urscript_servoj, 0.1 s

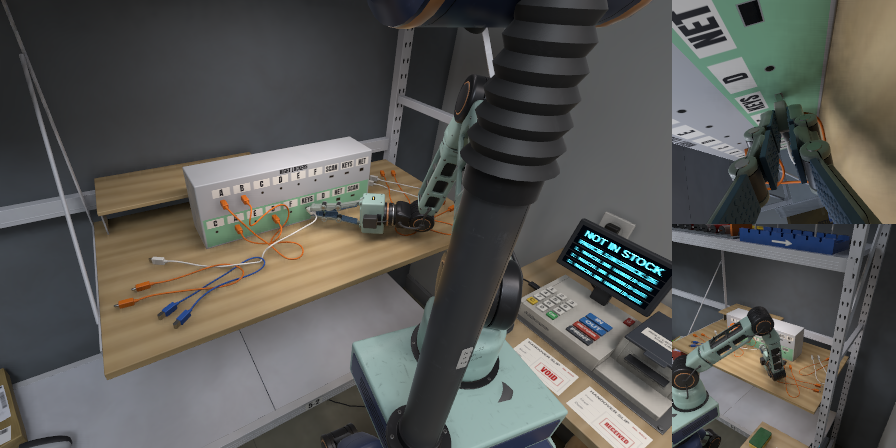R joints 32 51 12 116 89 76 -77, 540 92 48, 46 89 -8, -3 -7 -100, 10. Torso joints 325. Camera -280 349 583, 78 -29 -56, -33 -94 4
servoj([0.5656, 0.8958, 0.2034, 2.0294, 1.5567, 1.3336, -1.3452])
rq_move(237)
set_torso([0.325])

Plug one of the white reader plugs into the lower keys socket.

servoj([0.5550, 0.9045, 0.2089, 2.0056, 1.5657, 1.3240, -1.3317])
rq_move(255)
